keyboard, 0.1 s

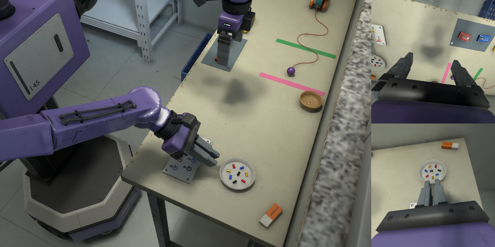R 60 693 402, 75 61 -26, -33 -1 -94, 11. L 115 584 672, 0 100 0, 43 0 90, 94. Camera 740, 0 81 59, 100 0 0

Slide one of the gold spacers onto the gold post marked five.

-
